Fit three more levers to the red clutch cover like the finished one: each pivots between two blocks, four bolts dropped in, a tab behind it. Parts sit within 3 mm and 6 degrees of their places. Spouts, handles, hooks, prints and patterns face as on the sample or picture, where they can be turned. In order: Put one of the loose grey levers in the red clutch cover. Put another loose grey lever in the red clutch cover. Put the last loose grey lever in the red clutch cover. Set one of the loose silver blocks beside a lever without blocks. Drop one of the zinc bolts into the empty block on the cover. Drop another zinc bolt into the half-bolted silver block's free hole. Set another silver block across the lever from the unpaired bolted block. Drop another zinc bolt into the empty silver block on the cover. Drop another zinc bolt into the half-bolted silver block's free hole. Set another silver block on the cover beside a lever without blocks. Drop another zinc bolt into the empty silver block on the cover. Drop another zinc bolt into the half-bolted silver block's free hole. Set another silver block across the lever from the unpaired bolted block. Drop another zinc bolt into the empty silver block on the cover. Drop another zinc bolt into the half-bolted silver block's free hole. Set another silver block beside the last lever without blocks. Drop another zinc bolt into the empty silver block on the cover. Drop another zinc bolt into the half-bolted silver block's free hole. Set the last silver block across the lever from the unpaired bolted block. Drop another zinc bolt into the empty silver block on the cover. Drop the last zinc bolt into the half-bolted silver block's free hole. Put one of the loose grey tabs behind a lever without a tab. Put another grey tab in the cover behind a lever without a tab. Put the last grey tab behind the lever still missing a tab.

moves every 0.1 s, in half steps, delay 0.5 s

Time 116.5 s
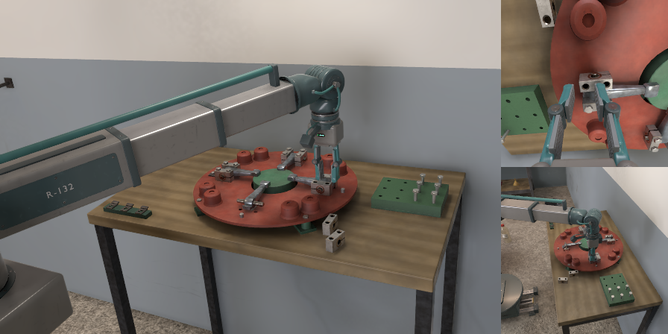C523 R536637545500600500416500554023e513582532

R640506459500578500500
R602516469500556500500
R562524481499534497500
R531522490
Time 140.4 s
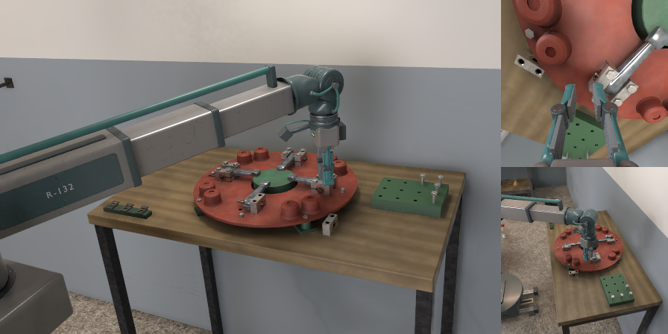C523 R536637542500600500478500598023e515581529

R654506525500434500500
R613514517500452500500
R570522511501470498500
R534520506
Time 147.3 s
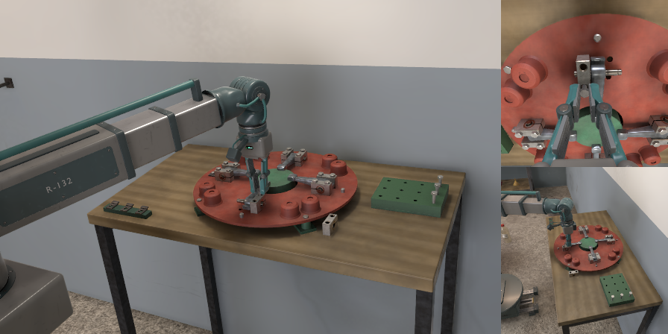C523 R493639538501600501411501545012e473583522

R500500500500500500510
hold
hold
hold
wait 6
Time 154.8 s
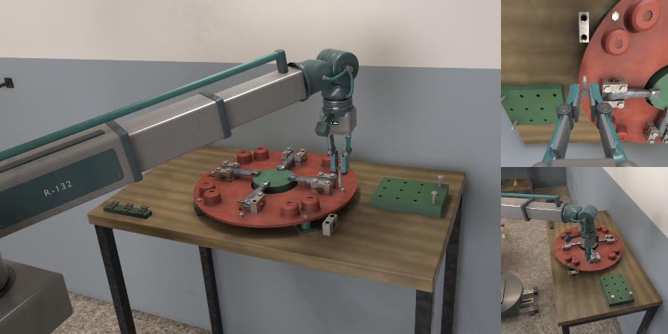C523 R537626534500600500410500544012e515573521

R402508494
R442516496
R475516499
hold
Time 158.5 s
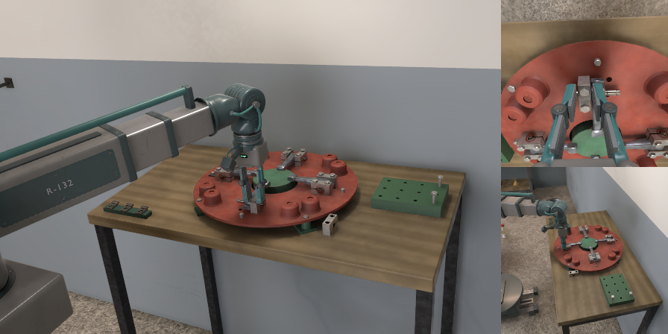C523 R490640531500600501410499544022e470585515

R646504428497504501500
R637518432
R619534440
R584544456498502499500
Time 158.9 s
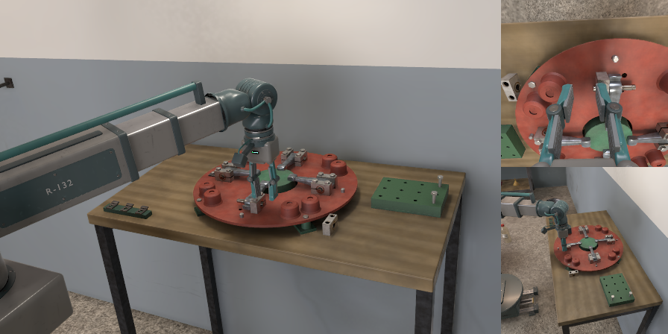C523 R498637527500600501411499545031e476582513

R550544474
R523532488
hold
R503508499
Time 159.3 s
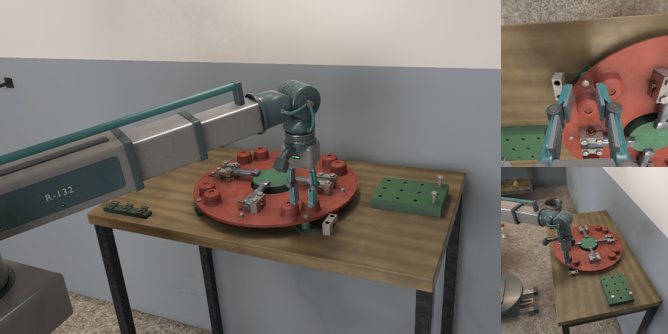C523 R520638516499600500411499547031e496582505

hold
hold
hold
R500506500
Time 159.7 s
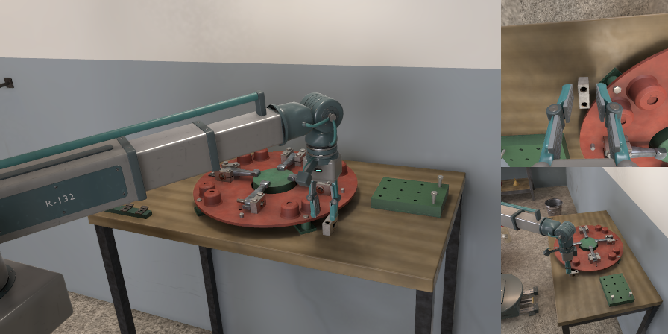C523 R528644512500600500412500547031e506588501

R500514500
R500526500
R500534500
R498534499
R500528500
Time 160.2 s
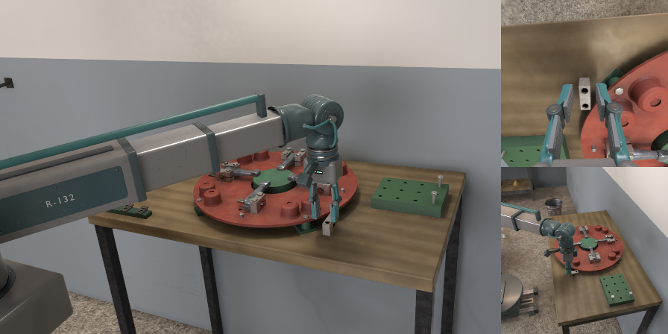C523 R528645512500600500412500547031e506588501

R500518500
hold
hold
hold
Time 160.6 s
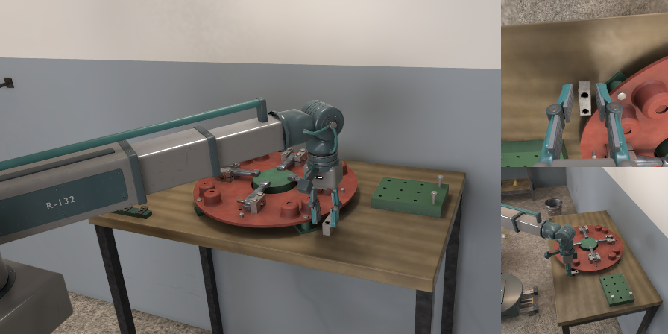C523 R528648512500600500412500547031e506591501

R500500500500500500478
hold
hold
hold
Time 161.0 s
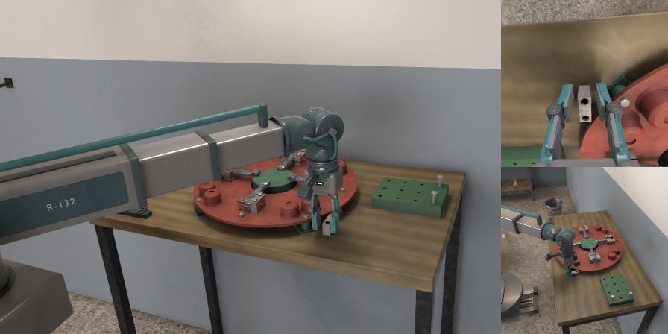C523 R528651512500600500412500547031e506594501

hold
hold
hold
hold
hold
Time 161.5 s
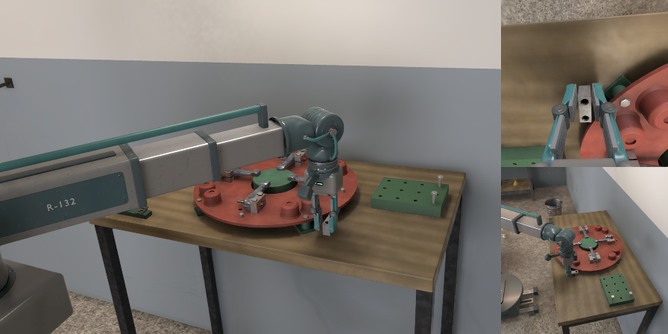C523 R528651512500600500412500547018e506594501

hold
R500480500
R498458499
R495426501
R487404506
R458408520
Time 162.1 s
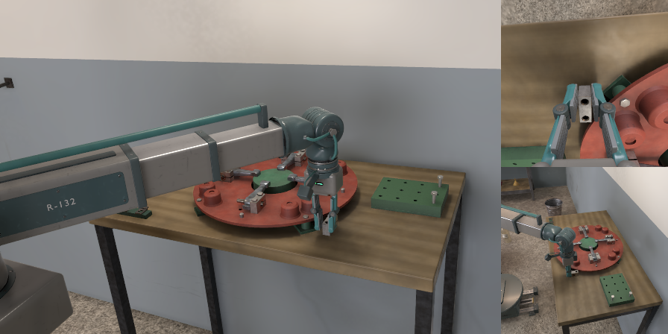C523 R528651512500600500412500547018e506594501

R423428536
R387458550500498500500
R362480561
R348492566
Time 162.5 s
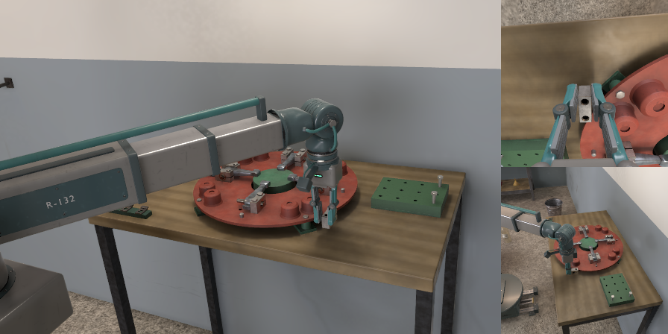C523 R528645512500600500412500547018e506590501

R341498569502498501500
R339498570
R341500569502496501500
R356502564
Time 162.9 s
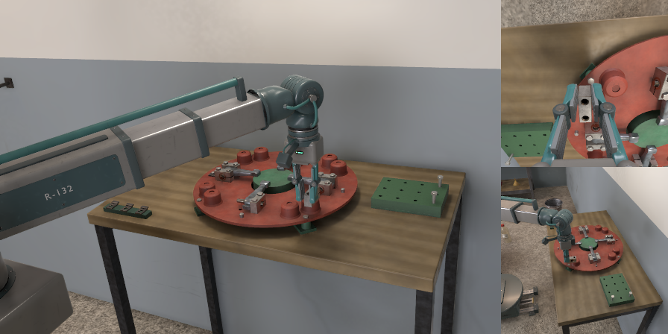C523 R517634517500600499412500547018e497580505

R377506556
R415516538
R450524522
R478522510
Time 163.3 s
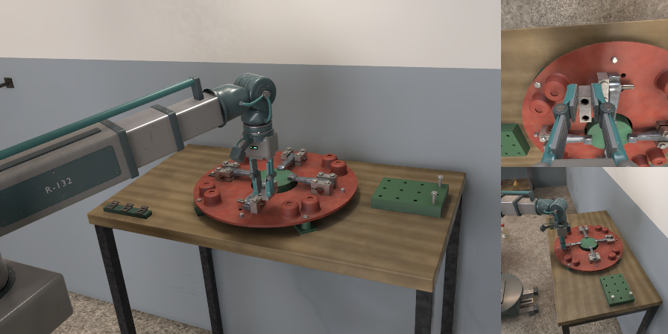C523 R493634528500600500411500546018e475579512

hold
hold
hold
R500500500
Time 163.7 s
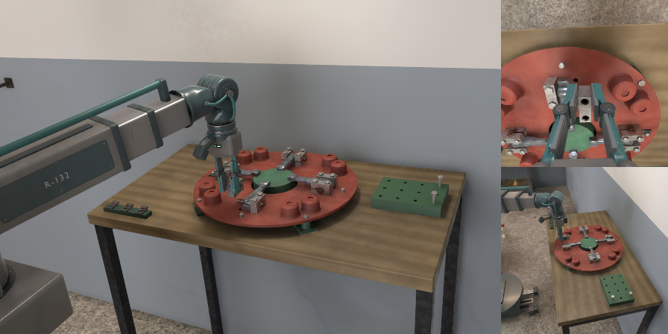C523 R474635536500600500411500545018e457580519

hold
R500502500
R500508500
R500516500
R500526500
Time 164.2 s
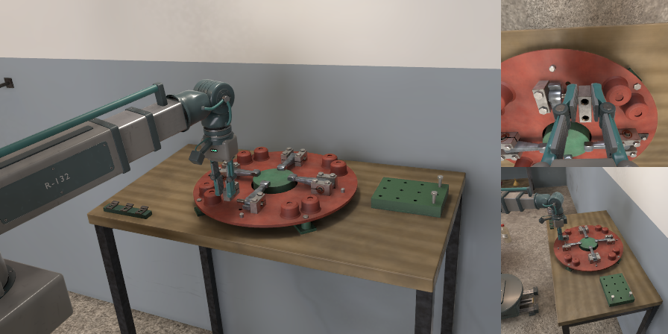C523 R473638537500600500411500545018e455583519

R500530500
R503526499
R506518497
R514508492
R520502489
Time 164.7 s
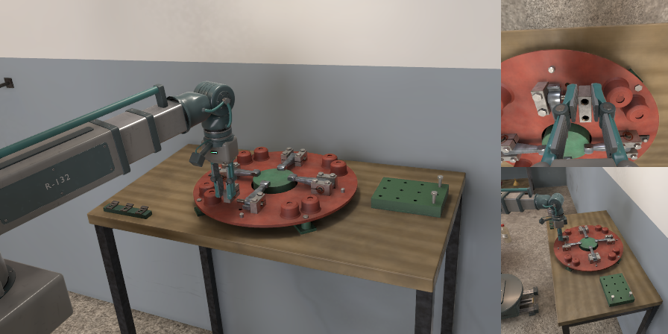C523 R473639537500600500411500545018e455584519

R527500486
R530500485
R527500486
R520500489
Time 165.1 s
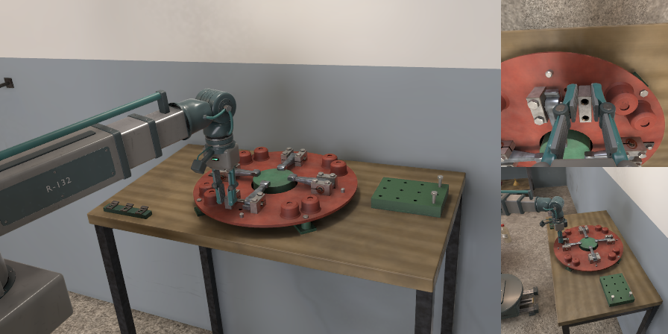C523 R473643536500600500411500545018e455587519

R513500494
hold
hold
hold
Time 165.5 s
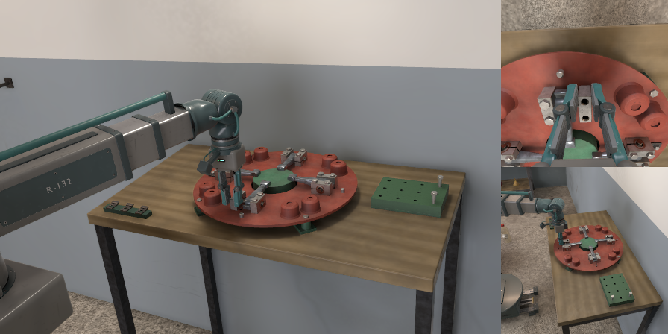C523 R477643534500600500411500545018e458587518

hold
R500500500500500500510
R500500500500500500507
hold
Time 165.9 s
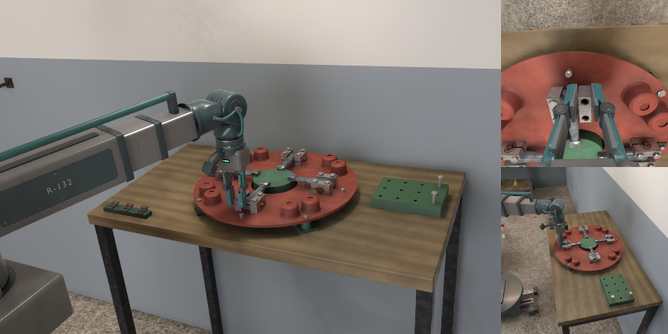C523 R479643533500600500411500545018e460587517

hold
hold
hold
R500482500
R503464499500500500497
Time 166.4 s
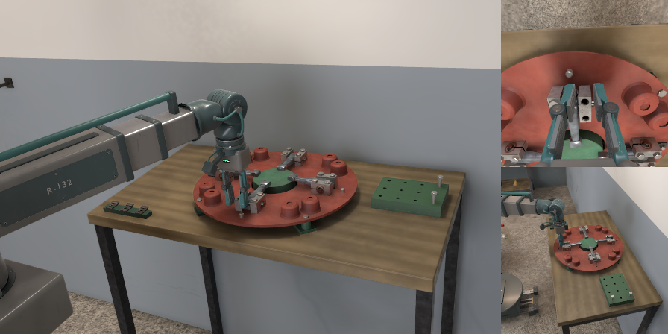C523 R479643533500600500411500545026e461587517

R514458499
R534466497
R576480496
R619490495
R653496492
R672500491
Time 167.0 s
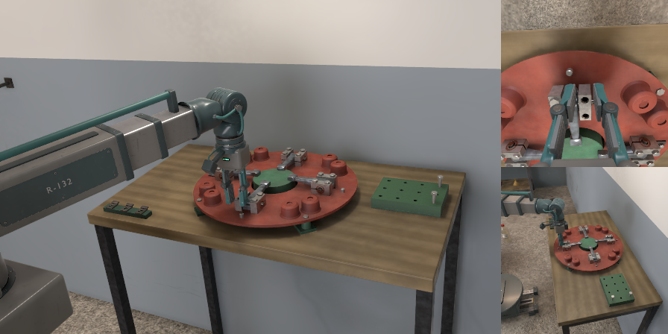C523 R479641533500600500411500545022e461586517

R680500489
R684500490
R684500490
R684500490
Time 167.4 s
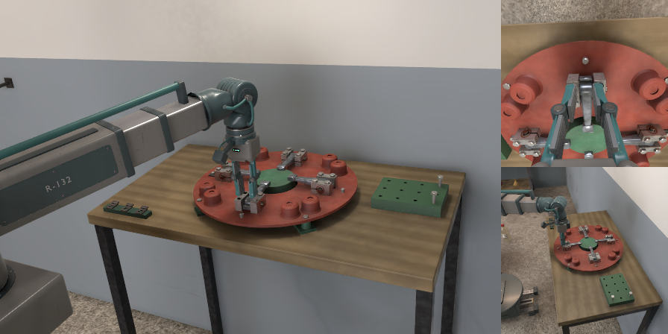C523 R488637533500600500411500545022e469582517

R684500490
R684500490
R684500490
R684500490
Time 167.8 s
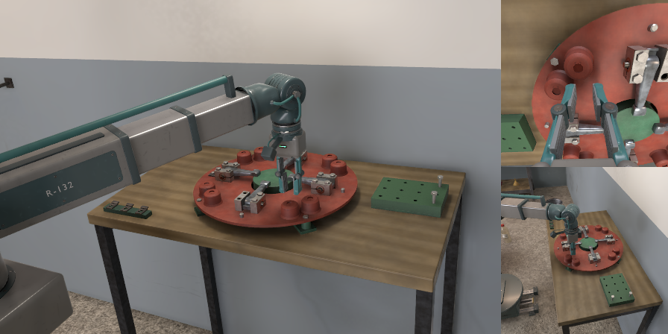C523 R515637532499600500411499545022e494582518

R683500489
R683502489
R671502489
R654506490
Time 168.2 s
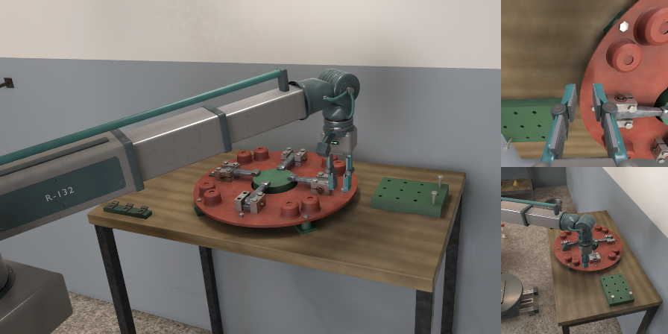C523 R543637530499600500411499545022e521581518

R612514494
R569524496
R533522499
hold
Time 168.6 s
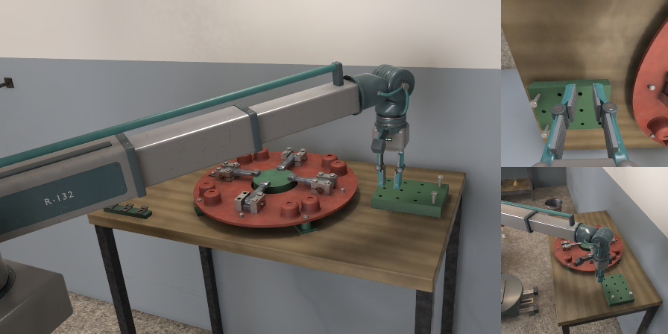C523 R571637528499600500411500545022e549581518

hold
hold
R500500500
hold
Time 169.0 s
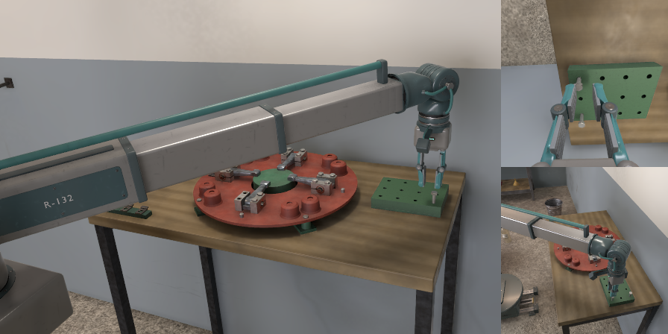C523 R591638527499600500411500545022e568583518

hold
R500506500
R500514500
R500522500
R500524500
hold
R500510500
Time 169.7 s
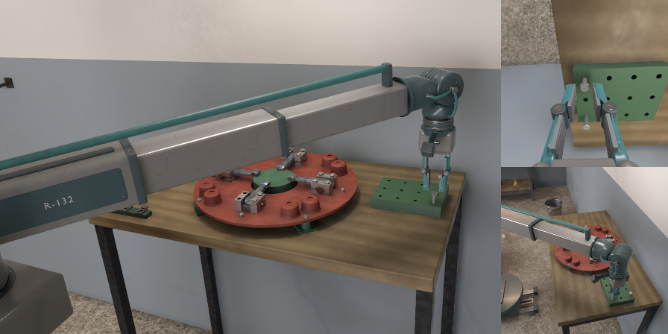C523 R593640527500600500411500545022e570584518

hold
R500502500500500500478
hold
hold
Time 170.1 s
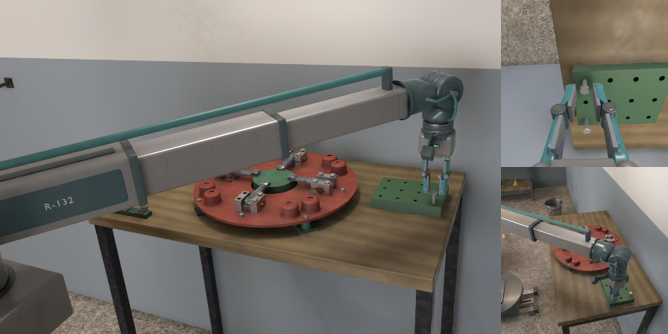C523 R593643527500600500411500545022e570586518

hold
hold
hold
hold
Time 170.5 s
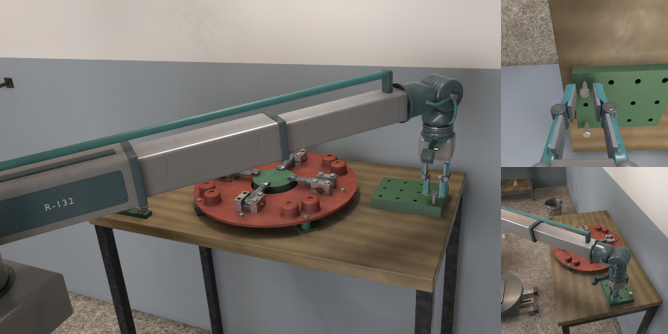C523 R593644527500600500411500545022e570588518

hold
R500478500
R497454501
R490422501
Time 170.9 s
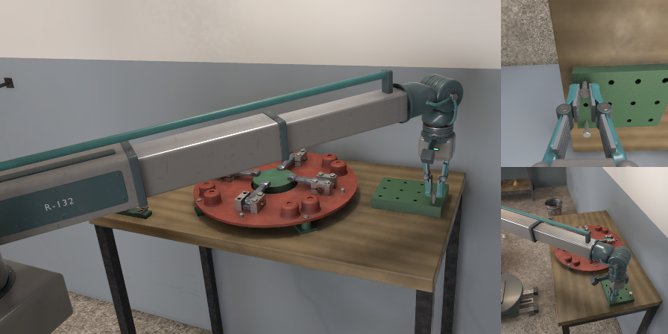C523 R593644527500600500411500545012e570588518

R475404504
R434412510
R391434515
R354462519
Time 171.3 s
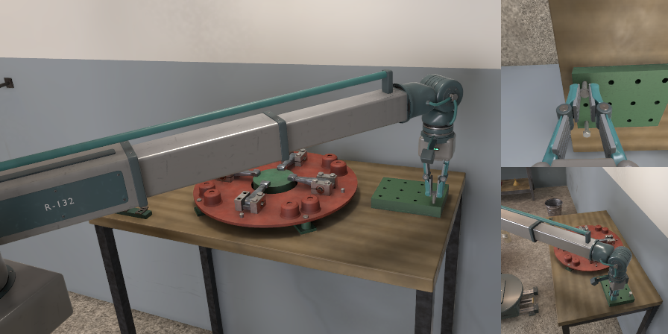C523 R593644527500600500411500545012e570587518

R334482523
R324494524
R321498525
R318500526
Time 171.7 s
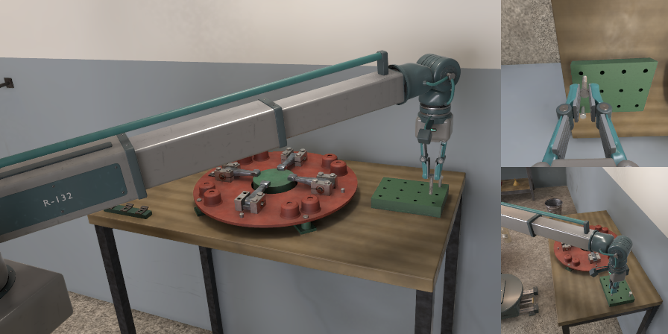C523 R590631528500600500411500545012e567576518

R318500526
R316500525
R317500523
R317500523
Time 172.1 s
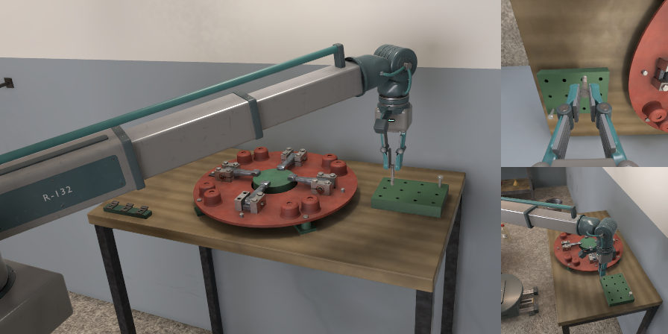C523 R566626531500600500411500545012e544572520

R318500526
R318500526
R321500525
R335500522
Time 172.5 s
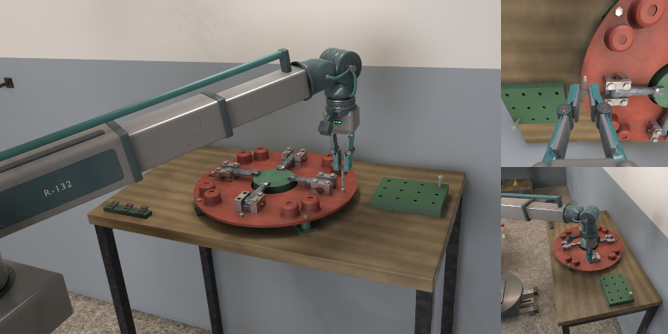C523 R538626535500600500411500545012e517572523

R357502519
R400510513
R439516509
R472516504
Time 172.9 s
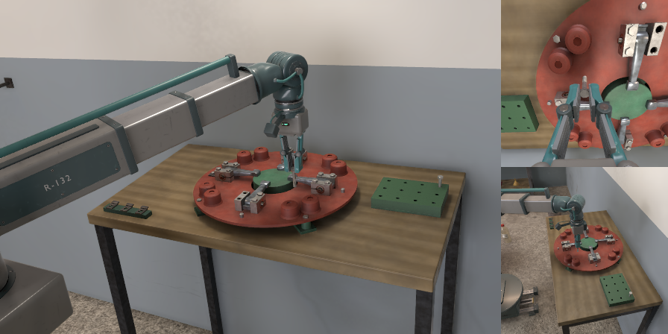C523 R510626539500600500411500545012e490573525

hold
hold
hold
hold
